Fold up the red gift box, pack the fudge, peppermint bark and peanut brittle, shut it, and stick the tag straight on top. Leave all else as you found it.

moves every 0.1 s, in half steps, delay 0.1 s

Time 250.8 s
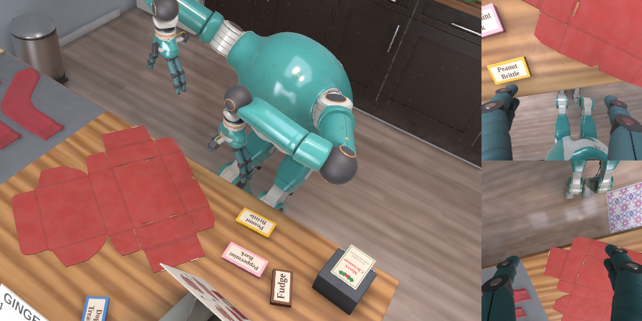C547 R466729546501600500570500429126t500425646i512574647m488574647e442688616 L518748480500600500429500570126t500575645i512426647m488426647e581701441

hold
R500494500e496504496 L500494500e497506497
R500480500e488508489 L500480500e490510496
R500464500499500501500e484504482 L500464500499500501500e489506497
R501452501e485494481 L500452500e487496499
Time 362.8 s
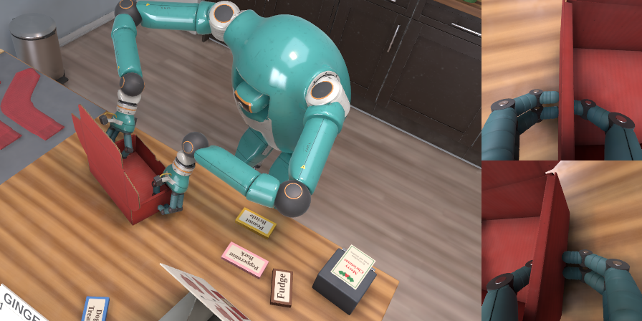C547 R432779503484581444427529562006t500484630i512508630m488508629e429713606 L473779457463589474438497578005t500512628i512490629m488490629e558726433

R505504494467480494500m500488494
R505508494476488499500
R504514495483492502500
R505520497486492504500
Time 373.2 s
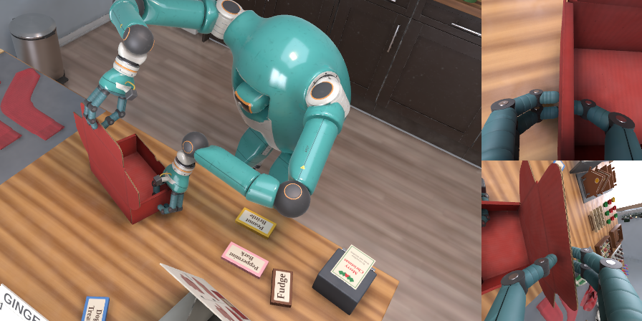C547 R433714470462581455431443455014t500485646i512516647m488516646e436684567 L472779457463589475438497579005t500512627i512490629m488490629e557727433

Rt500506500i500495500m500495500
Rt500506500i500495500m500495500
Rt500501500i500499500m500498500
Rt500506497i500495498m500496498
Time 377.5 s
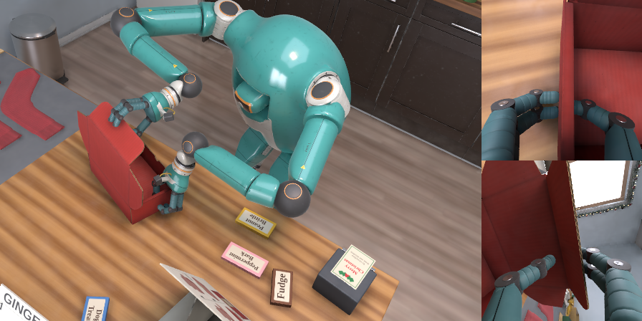C547 R443724479426520436475403498026t500482643i512524645m488527646e434699568 L472779457463589475438497579005t500512627i512490629m488490629e557726433

R498504506m500499501 Lt500490495i500509497m500508497
R495502539501500498500 L502514501t500497498i500503499m500503499
R492500572501498496500m500497500e479490565 L502510501t500501500i500499500m500499500
R489500573501496483500e479484582 L502506501t500502500i500498500m500498500
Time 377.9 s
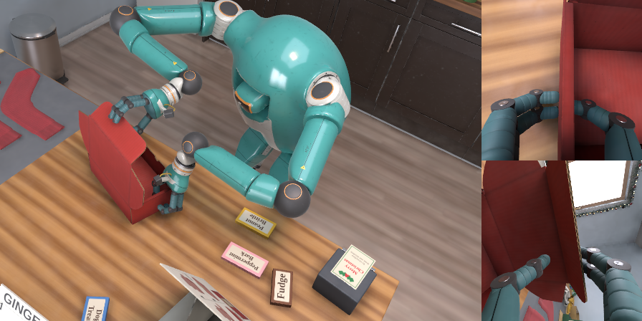C547 R443724484426521436474403497036t500473645i512526646m488528647e433699571 L472779457463590475438497579005t500512627i512490629m488490629e557726433

R487502556501494470500e481484592 L502502501501500498500t500503500i500496500m500496500
R483506545500492464500e487484597 Lt500504500i500496500m500496500
R479514542501492463500e493486599 Lt500513501i500487501m500487501
R477514543500492462500m500497499e502486601 Lt500514502
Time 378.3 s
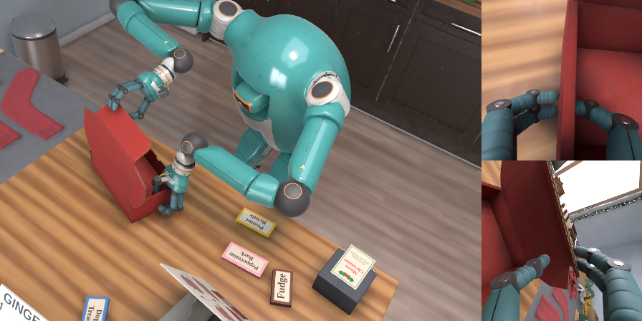C547 R440725496436536433455411495036t500473645i512526646m488527647e429696590 L473779457464590476438497579013t500516628i512486629m488486629e557726433

R476512540500492462500e508480603 Lt500509501i500490501m500490501
R476514540501492463500m500496499 Lt500504501i500495501m500495501
R473514540501492463500 Lt500502501
R473516540500490462500 Lt500501501
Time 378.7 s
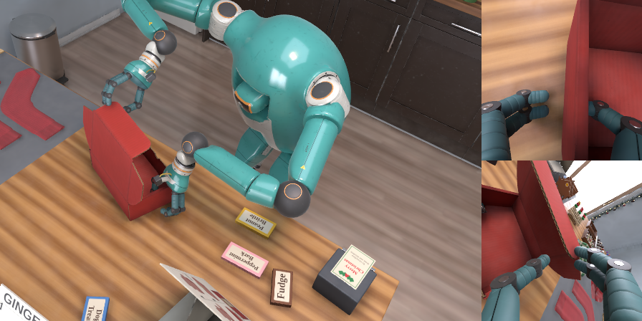C547 R435728505452552429432427492036t500473645i512528646m488525647e430692612 L473779457464590476438497579035t500527629i512475630m488475630e557726433

R475516541500490462500i500498500m500501500 Lt500499500
R475514539501492463500 Lt500499500
R475512539501492463500 L500494500
R476512540500490462500 L500462500
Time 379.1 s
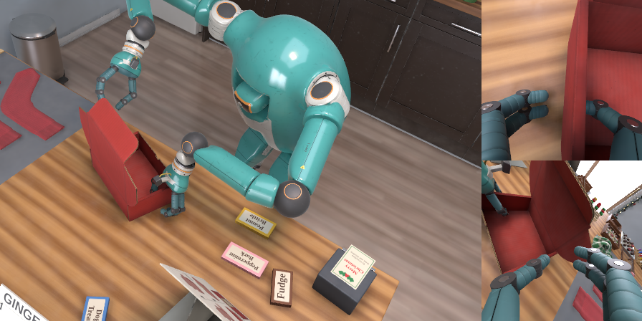C547 R430731514473563427415448487035t500473645i512526646m488525646e437688630 L473779457464590476438497579036t500527629i512474631m488475631e557726433

R476512540500490462500 L501428498
R476512540500492462500 L502412497501500496500
R478514538501492463500 L507414495503498492500
R478514538501490463500 L518420486503498490500
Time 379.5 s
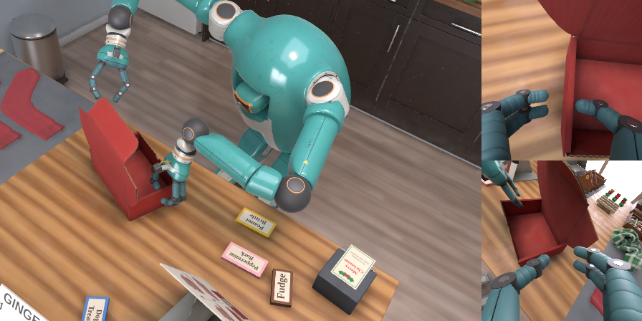C547 R425733523495567426405474482035t500473645i512526646m488525646e442686639 L473764457465591476438497579036t500527629i512474631m488475631e556720432

R479512537500490464500 L536432477504498488500
R484510530499492469500 L541448474503498490500
R488506521499494476500 L536466480503500492500
R494504511 L520484488
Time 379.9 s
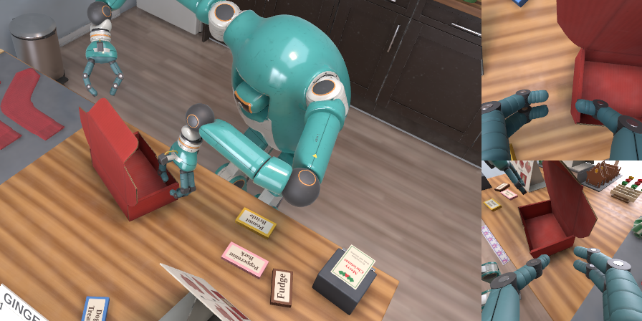C547 R421736530516565426403497477035t500473645i512526646m488526646e443687641 L480750453472594478437500577036t500527629i512474631m488474631e559711429

R499502504500498497500
hold
R500500500
hold
hold
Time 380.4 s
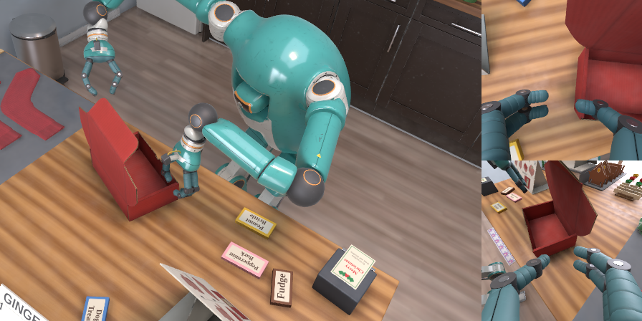C547 R420736531519564426403500476035t500473645i512526646m488526646e443687641 L482749452473594479437500578036t500527629i512474631m488474631e561709429

hold
R503498500
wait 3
Lt500502502i500498502m500498502
Lt500511510i500488510m500488510
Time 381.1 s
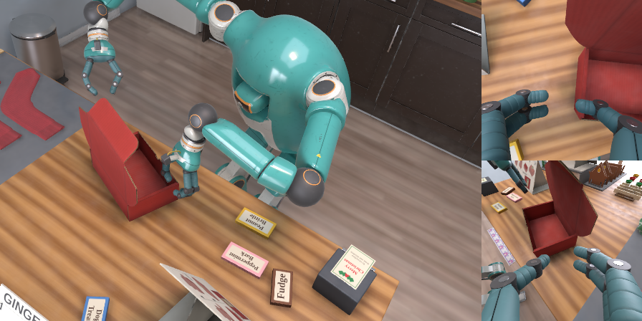C547 R421736531519565426403500475035t500473645i512526646m488526646e443687641 L482749452473594479437500578036t500527629i512474631m488474631e561709429

Lt500527517i500470517m500470517
Lt500538514i500463514m500463514
Lt500534507i500468507m500468507
Lt500522500
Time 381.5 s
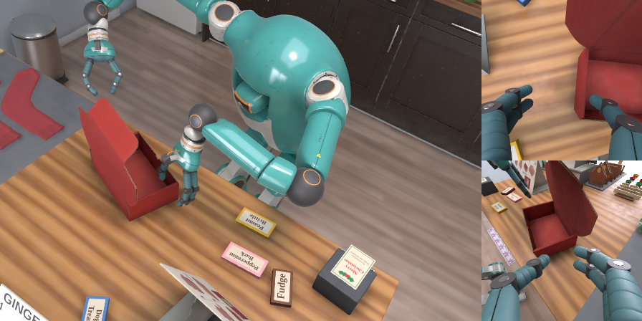C547 R421736531519565426403500475035t500473645i512526646m488526646e443687641 L482749452473594479437500578100t500558647i512442648m488442648e561709429

Lt500511499i500489499m500489499
Lt500505499
hold
L521504486501492498500t500491500i500508500m500508500
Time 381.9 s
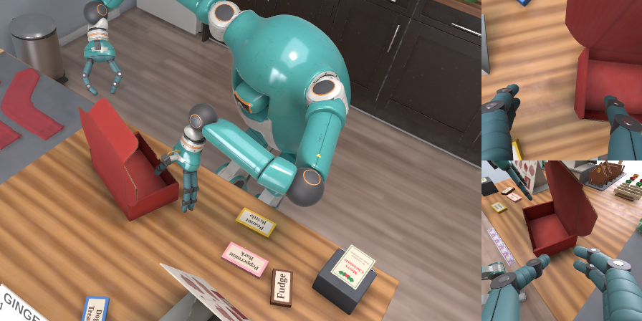C547 R421736531519565426403500475035t500473645i512526646m488526646e443687641 L482749452473594479437500578126t500575646i512427647m488427647e561709429

L558510462502482497500t500488500i500512500m500512500
R500500500 L584512444505476497500t500489499
L594514439505472497500t500492499i500509499m500509499
L593514441505472497500t500493499i500510499m500510499
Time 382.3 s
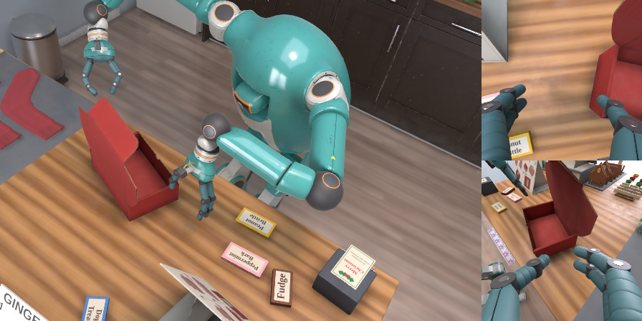C547 R421736531519564426403500475035t500473645i512526646m488526646e443687641 L495751443478595478427499568108t500563646i512438647m488438647e572709426

L591516439505472497500t500494500i500511500m500511500
L591516439505472497500t500494500i500512500m500511500
L591514439507472495500t500493500i500512500m500512500
L591514439507472495500t500493500i500505500m500505500
